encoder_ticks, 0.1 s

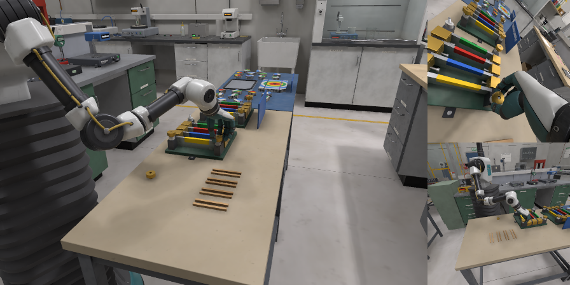R joints 14 25 94 31 -71 -9, 513 -355 930, 0 0 -100, 98 18 0, 23, tips 15 29 124, 22 66 126, 4 67 125, -12 59 122, -28 61 109. Torso joints 459. Base. Camera -176 -1062 1381, 62 66 -43, 72 -69 -1
2208,2331,3116,2399,1239,1948,23,15,29,124,22,66,126,4,67,125,-12,59,122,-28,61,109,459,0,0,2048

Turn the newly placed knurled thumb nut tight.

2197,2286,3131,2251,1239,2108,7,18,57,113,20,46,119,4,57,121,-12,59,122,-28,61,109,459,0,0,2048
